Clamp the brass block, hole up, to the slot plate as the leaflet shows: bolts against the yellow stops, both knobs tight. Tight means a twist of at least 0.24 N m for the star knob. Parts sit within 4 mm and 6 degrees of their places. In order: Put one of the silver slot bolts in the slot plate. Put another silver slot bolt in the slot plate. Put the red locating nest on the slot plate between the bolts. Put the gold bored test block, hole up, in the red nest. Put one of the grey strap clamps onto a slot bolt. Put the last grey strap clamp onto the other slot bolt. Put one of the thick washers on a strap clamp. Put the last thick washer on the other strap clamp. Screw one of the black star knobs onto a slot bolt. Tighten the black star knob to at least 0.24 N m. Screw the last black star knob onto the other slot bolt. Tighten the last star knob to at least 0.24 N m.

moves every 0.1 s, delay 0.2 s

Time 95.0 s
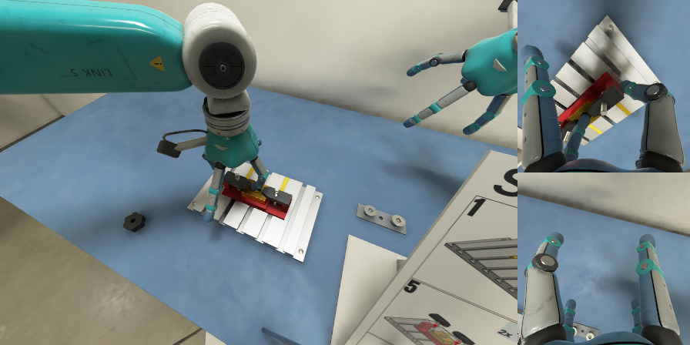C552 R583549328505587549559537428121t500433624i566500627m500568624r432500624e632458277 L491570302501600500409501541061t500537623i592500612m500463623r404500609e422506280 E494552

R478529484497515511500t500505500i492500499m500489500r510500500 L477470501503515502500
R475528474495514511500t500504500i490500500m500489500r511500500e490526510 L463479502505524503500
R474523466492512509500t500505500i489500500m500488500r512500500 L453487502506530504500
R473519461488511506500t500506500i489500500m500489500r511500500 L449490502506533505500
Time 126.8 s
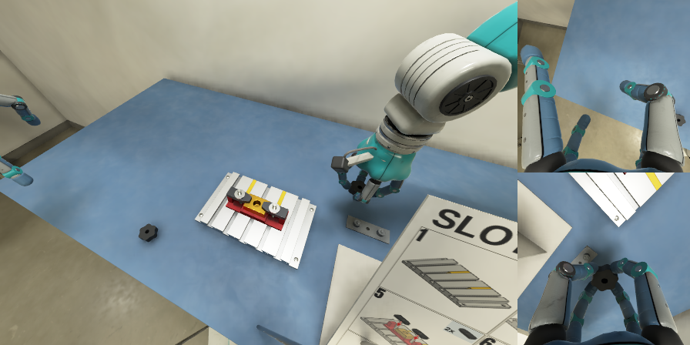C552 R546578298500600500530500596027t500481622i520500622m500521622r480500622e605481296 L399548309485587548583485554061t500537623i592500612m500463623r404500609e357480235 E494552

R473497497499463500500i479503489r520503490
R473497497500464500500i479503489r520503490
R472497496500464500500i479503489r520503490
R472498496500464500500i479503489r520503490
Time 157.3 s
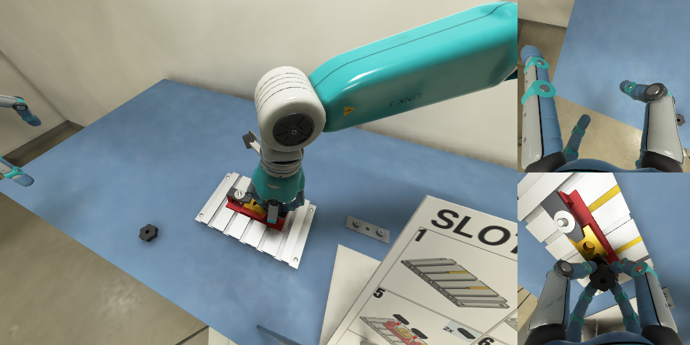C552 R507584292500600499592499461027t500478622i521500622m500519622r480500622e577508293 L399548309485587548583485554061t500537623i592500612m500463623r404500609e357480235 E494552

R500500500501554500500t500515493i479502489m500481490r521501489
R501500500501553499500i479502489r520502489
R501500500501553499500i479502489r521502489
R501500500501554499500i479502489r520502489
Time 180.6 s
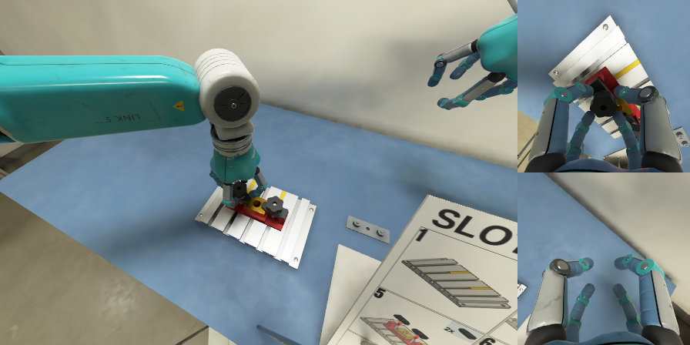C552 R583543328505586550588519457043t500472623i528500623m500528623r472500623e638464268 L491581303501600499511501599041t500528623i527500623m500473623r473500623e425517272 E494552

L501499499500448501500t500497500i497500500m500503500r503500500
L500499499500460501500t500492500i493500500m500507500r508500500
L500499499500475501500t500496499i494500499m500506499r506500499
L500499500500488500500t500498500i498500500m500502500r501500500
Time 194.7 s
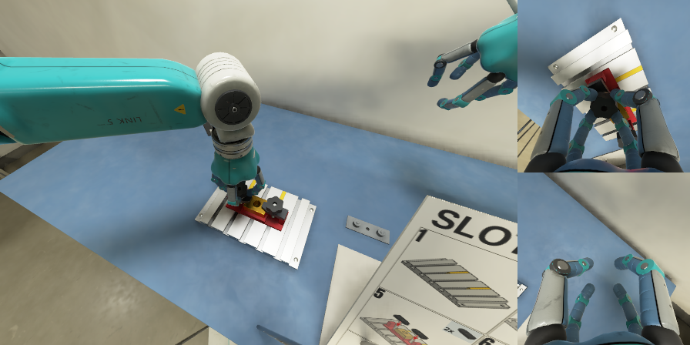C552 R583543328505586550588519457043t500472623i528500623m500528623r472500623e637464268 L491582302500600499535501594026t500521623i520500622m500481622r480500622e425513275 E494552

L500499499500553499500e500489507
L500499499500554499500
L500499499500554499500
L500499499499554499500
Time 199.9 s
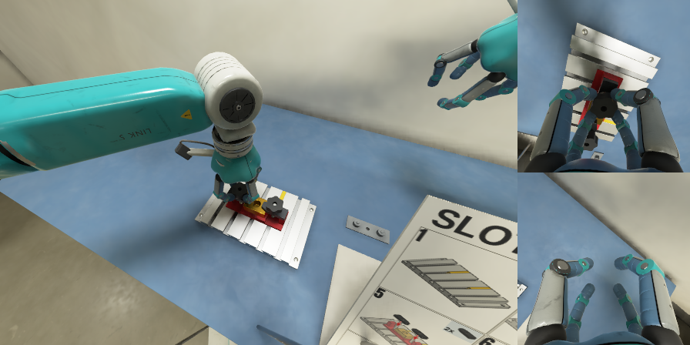C552 R583543328505586550588519457043t500472623i528500623m500528623r472500623e637464268 L491582303500600498435501576031t500522623i522500623m500478623r477500623e428522268 E494552

L500499499500512500500i487500494
L500499500500526499500i487500494
L500499500500542499500m500513494r513500494
L500498499500551499500i486500493
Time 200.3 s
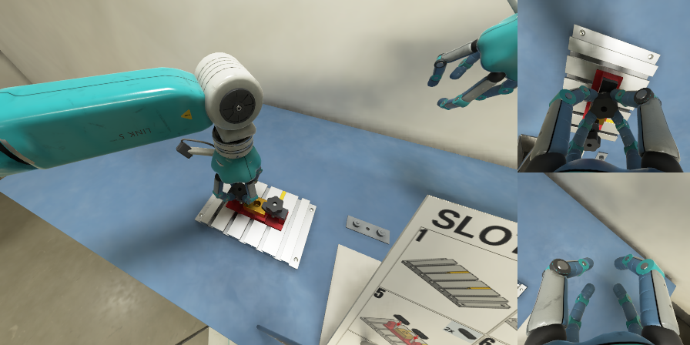C552 R583543328505586550588519457043t500472623i528500623m500528623r472500623e637464268 L491582303500600498445501583027t500521622i520500622m500480622r479500622e427520269 E494552

L499498499500553499500t500491496m500514494r514500494
L499498500500553499500i485500493
L500498500500553499500m500514493
L500499499500554499500t500490495m500515493r515500493e500488509
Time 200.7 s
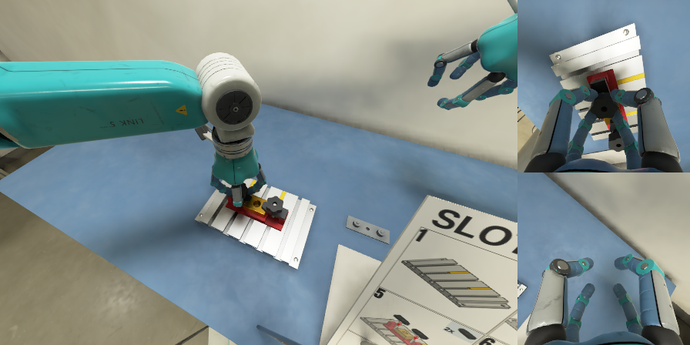C552 R583543328505586550588519457043t500472623i528500623m500528623r472500623e637464268 L491582303500600499515501599027t500521622i520500622m500480621r479500622e425514274 E494552

L500499499500554499500i484500492
L500498499500553499500r516500493
L500498500500553499500i483500492m500516492
L500498500499554499500
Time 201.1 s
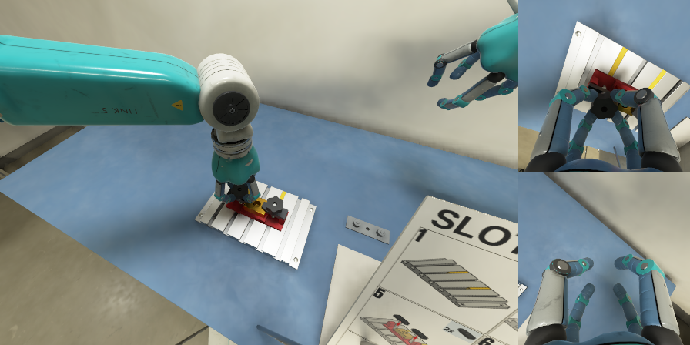C552 R583543328505586550588519457043t500472623i528500623m500528623r472500623e637464268 L491583303501600499581500558027t500521622i520500621m500480621r479500622e425508279 E494552

L500498500499554500500t500489495m500517492r517500492
L500498499500553499500i482500491
L501498499500554499500t500488494m500518491e502492505
L500498499500554499500r518500491
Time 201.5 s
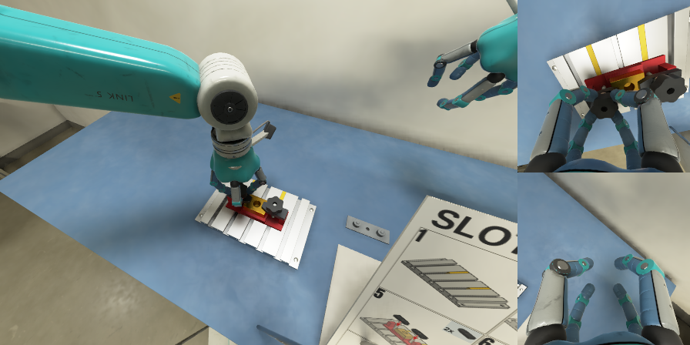C552 R583543328505586550588519457043t500472623i528500623m500528623r472500623e637464268 L491582303500600498599500484027t500521622i520500621m500480621r479500622e426502282 E494552

L500498499500553499500
L500498499499554499500
L500498499499554499500
L500498499500554499500
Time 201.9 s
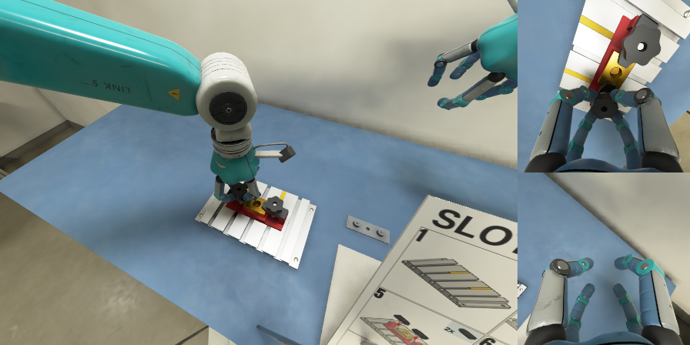C552 R583543328505586550588519457043t500472623i528500623m500528623r472500623e637464268 L491582303500600499558499419027t500521622i520500621m500480621r480500622e427498284 E494552

L500498499500553499500
L500498499500554500500
L500498499499553500500
L500498500499553500500
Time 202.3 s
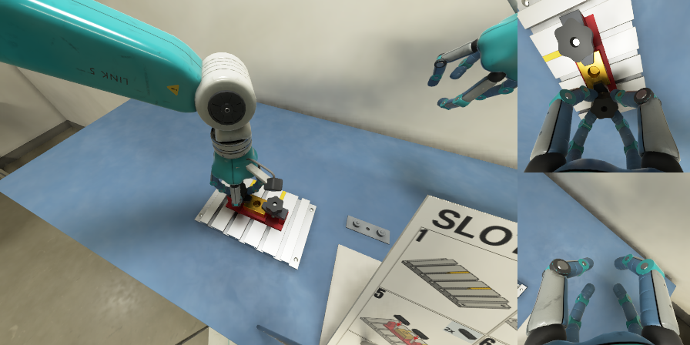C552 R583543328505586550588519457043t500472623i528500623m500528623r472500623e637464268 L491582303501600499482499402027t500521622i520500621m500480621r480500622e429494286 E494552

L499498500500553499500m500517491r516500492
L499498500500545499500t500494498i491500497m500508497r508500497
L499498500500532500500t500501500i500500501m500500501r500500501
L499498500500513500500t500502500i501500500m500498500r498500500
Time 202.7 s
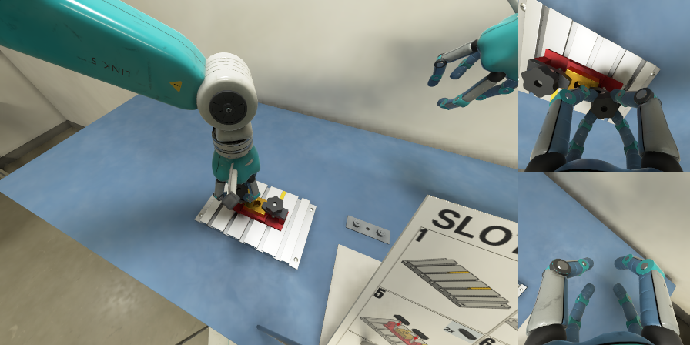C552 R583543328505586550588519457043t500472623i528500623m500528623r472500623e637464268 L491582302501600499419500442027t500521622i520500622m500480621r480500622e431491288 E494552

L499498500500494500500t500503500i502500500m500498500r497500500
L500499499500475501500i501500499m500498500
L500499499500459501500t500501500i501500499m500499500e497509496
L500499499500449501500
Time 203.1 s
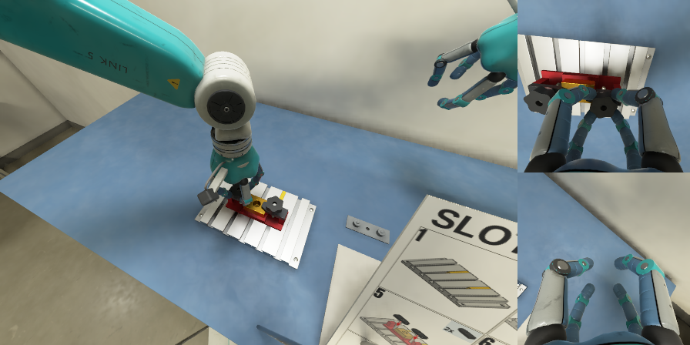C552 R583543328505586550588519457043t500472623i528500623m500528623r472500623e637464268 L491582303500600499414500450032t500524622i523500623m500478622r477500622e431491288 E494552

L500499499500446500500
L500499499501447500500
L500499499501447501500t500501500i502500500m500498500r498500500
L500499499500446501500t500502501i503500501m500497501
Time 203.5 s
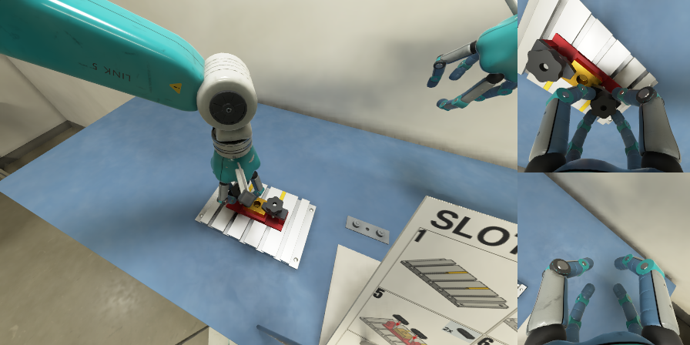C552 R583543328505586550588519457043t500472623i528500623m500528623r472500623e637464268 L491583303501600498470498405033t500524622i524500622m500477622r476500622e429495286 E494552

L501499499500446501500m500497501r497500501
L500498500501447501500t500502501i502500501m500497501
L500499499501446501500
L500499499501446500500t500501500r499500500
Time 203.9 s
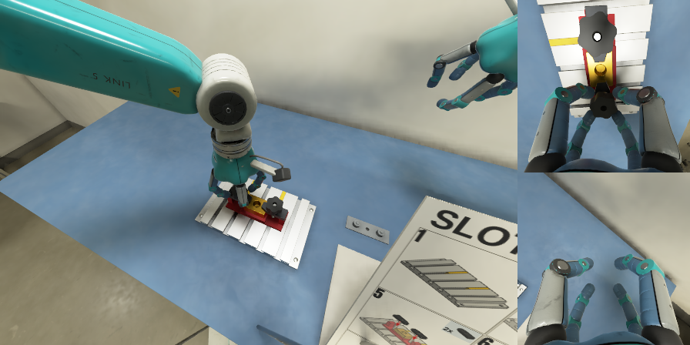C552 R583543328505586550588519457043t500472623i528500623m500528623r472500623e637464268 L491583303500600498546498411038t500526623i526500623m500475623r474500623e428499284 E494552

L501499499500446500500t500501500i501500500m500499500r499500500
L500498499500447501500
L500499499500447501500m500499500e498514492
L501499499501446501500
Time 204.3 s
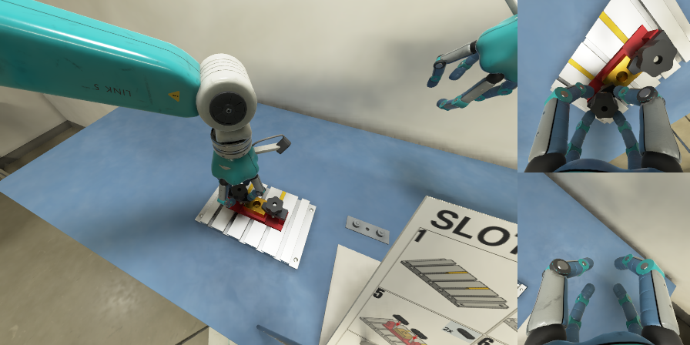C552 R583543328505586550588519457043t500472623i528500623m500528623r472500623e637464268 L491583303501600498596499471040t500527623i527500623m500473623r473500623e426503282 E494552

L500499499501446501500
L500498499501447501500
L500499499500447501500
L501499499500447501500
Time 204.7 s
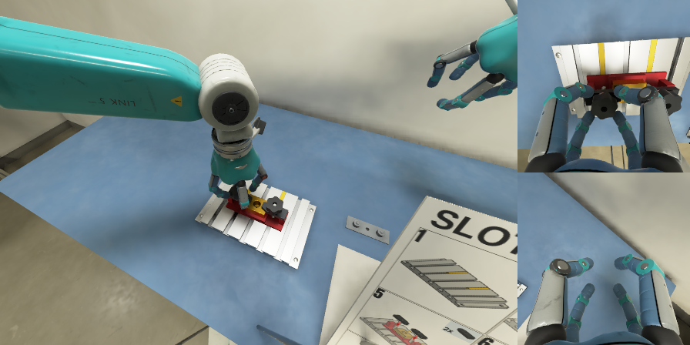C552 R583543328505586550588519457043t500472623i528500623m500528623r472500623e637464268 L491583303501600499588500548041t500527623i527500623m500472623r473500623e425509278 E494552

L500499499501446501500
L500499499501446501500
L500499499501447501500
L500498499500447501500e504517487
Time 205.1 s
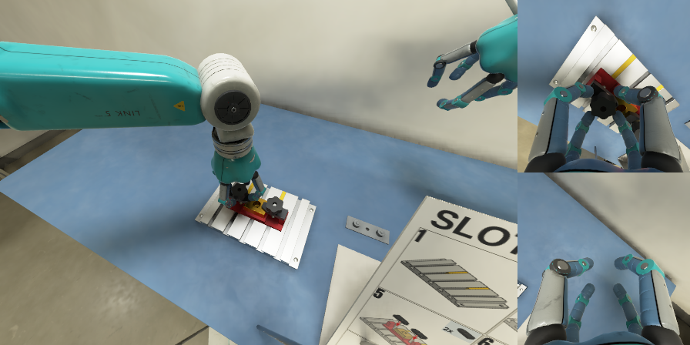C552 R583543328505586550588519457043t500472623i528500623m500528623r472500623e637464268 L491583303500600499528501596041t500527623i527500623m500472623r473500623e426514274 E494552

L501498499500447501500m500501500
L500499499501456501500t500495500i492500500m500509500r509500500
L500499499501469501500i490500500m500510500r510500500
L501499499500483500500t500495500i496500500m500505500r505500500
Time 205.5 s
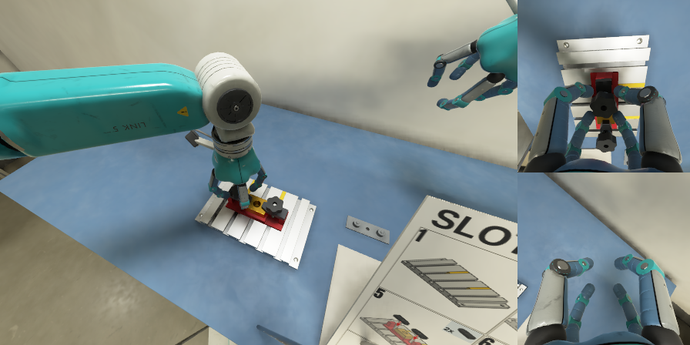C552 R583543328505586550588519457043t500472623i528500623m500528623r472500623e637464268 L491582303500600498453501588041t500527623i527500623m500473623r473500623e427520269 E494552

L500499500500493500500t500495500i495500500m500504500r504500500
Lt500497499i495500498m500505498r506500498
Lt500492496i485500493m500514493r515500493
L500499499t500487493i478500488m500522488r522500488
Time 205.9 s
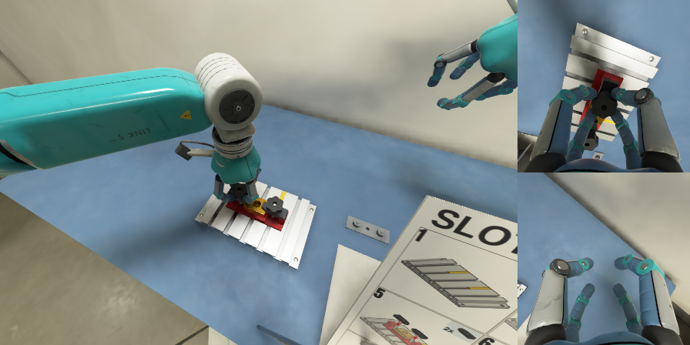C552 R583543328505586550588519457043t500472623i528500623m500528623r472500623e637464268 L491582303500600499435501576029t500522623i521500623m500480623r479500624e427521268 E494552

L500499499500505500500t500485492i476500487m500523487r523500487
L500498499500513500500t500486493i477500488m500522488
L500498500500526500500
L500498500500541499500
L500498500500550499500
